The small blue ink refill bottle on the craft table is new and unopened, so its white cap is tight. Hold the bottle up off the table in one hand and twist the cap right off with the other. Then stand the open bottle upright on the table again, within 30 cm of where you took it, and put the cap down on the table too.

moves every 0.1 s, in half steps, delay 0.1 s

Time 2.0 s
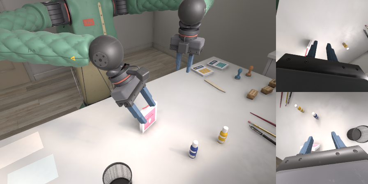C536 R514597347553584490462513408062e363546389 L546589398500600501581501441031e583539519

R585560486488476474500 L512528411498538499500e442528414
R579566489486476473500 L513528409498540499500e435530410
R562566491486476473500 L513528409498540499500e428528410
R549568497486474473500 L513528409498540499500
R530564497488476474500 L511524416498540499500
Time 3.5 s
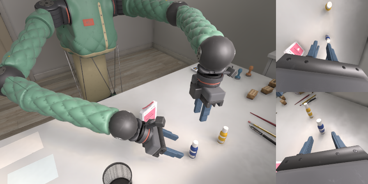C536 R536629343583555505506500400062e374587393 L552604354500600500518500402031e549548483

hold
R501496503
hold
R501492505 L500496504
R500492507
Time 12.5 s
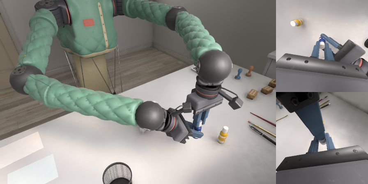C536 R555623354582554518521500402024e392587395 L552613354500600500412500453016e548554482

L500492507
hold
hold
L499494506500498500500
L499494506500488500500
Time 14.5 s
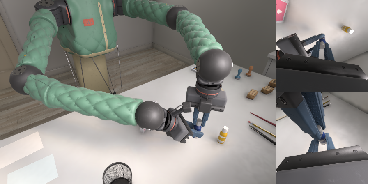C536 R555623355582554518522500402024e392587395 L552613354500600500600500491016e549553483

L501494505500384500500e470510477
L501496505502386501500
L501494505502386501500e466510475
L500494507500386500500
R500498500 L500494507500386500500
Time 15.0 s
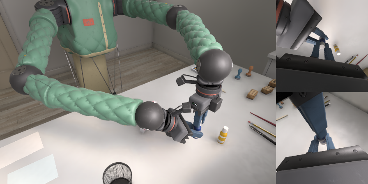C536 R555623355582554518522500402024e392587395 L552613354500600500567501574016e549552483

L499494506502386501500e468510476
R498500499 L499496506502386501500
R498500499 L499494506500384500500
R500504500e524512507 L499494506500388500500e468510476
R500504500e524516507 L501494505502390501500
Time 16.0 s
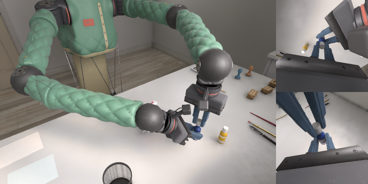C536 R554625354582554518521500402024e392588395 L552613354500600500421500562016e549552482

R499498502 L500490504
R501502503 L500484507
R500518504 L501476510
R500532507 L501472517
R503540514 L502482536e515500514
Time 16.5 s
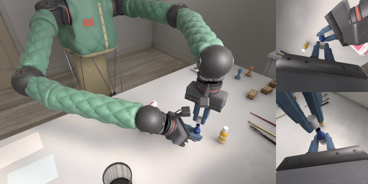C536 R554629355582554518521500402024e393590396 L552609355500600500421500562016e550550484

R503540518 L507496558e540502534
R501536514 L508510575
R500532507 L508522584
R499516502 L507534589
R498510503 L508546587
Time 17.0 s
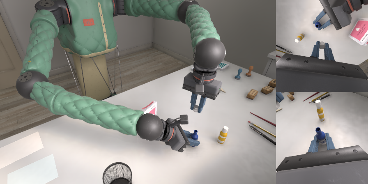C536 R555639357582554518521500402024e393596398 L554613374500600499421500562016e569550501

R499502502 L506560579e541534548
R499502502499500502528 L505568569
L503572549
L503572530500500500500
L501568514
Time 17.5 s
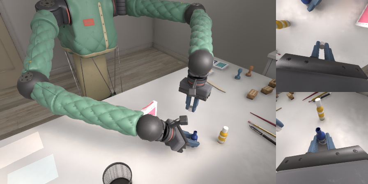C536 R555640357582554518521500402047e393596398 L556631389500600500421500562016e579559513

L499554506
L498540503e486530485
L499532502e483524478
L499522502
R501496503 L499514502
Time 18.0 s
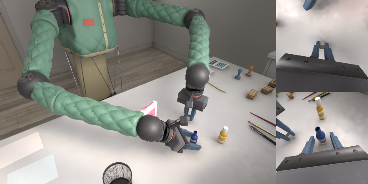C536 R555639357582555518521500402052e393595398 L556642389500600500421500562016e579564513

R501498503
L499498502500500500523
hold
hold
hold
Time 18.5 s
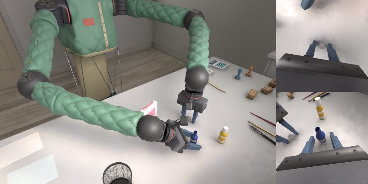C536 R555639357582555518521500402052e393596398 L556643389500600500421500562039e579564513

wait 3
L499496502
L498496499
hold
L499498502
hold
hold
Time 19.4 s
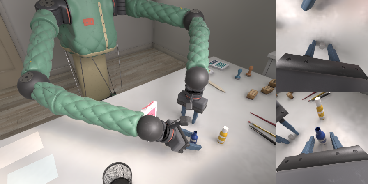C536 R555640357582555518521500402052e393596398 L556644389500600500421500562039e578564513

R491492499 L499486502
R482484499 L499472502
R468468495e487494494 L499452502
R456454492e473486491 L499436502
R448440490e467482489 L499426502
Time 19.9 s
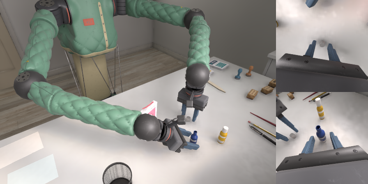C536 R550636356582555518521500402052e387593395 L556637389500600500421500562039e579561513

R451438492e470482491 L499428502
R464448494e485484493 L499448502
R478464498 L501466503
R490482501
R497492501 L501492503
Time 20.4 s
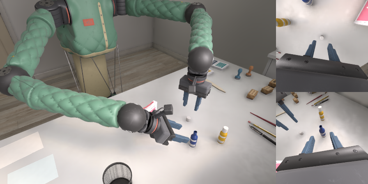C536 R541624354582555518521500402052e378587393 L556623389500600500421500562039e580555514

hold
L501496503
hold
hold
hold
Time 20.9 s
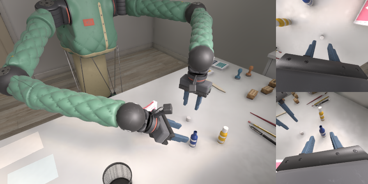C536 R540624354582555518521500402052e378587393 L556623389500600500421500562039e580555514

hold
hold
hold
hold
hold
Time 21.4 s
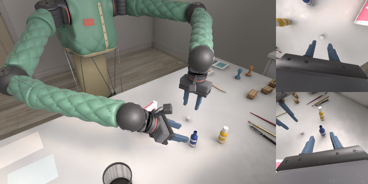C536 R540624354582555518521500402052e378587393 L556623389500600500421500562039e580555514

done
